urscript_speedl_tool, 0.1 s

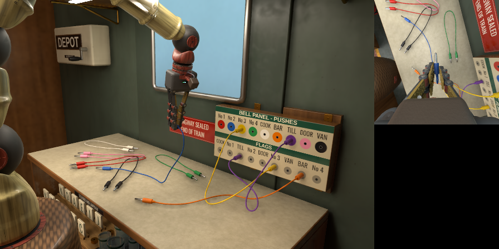R -36 242 960, -11 98 18, 85 0 52, 14. Base. Camera 486, 0 25 97, 100 -1 0

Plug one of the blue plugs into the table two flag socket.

speedl(in_tool([-0.103, 0.141, -0.057, -0.25, 0.01, 1.02]), a=5)
rq_move(255)
set_base([0.000, 0.000, 0.00])
